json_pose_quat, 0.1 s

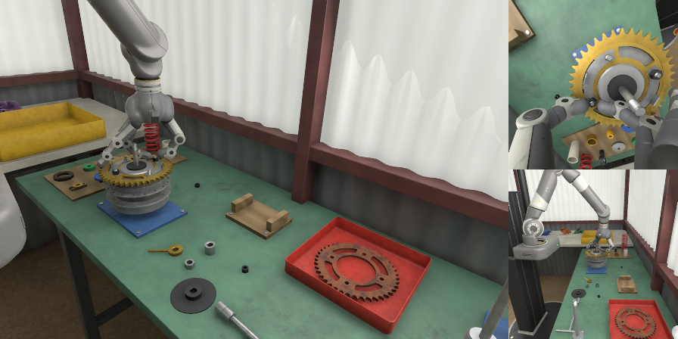R 485 177 880, 0 0 -100, -93 38 0, 13, tips 0 -19 158, 30 124 157, 0 17 160, -30 120 161. Base. Camera 140 -581 1243, 61 66 -44, 75 -66 5
{"arm": {"position": [0.485, 0.177, 0.880], "rotation": [0.000, -0.558, 0.830, 0.001], "gripper": 0.013, "thumb": [0.000, -0.019, 0.158], "index": [0.030, 0.124, 0.157], "middle": [0.000, 0.017, 0.160], "ring": [-0.030, 0.120, 0.161]}, "base": [0.000, 0.000, 0.000]}

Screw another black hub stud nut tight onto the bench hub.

{"arm": {"rotation": [0.000, -0.554, 0.832, 0.001], "gripper": 0.003, "thumb": [0.000, -0.014, 0.158], "middle": [0.000, 0.012, 0.160], "ring": [-0.030, 0.125, 0.156]}}
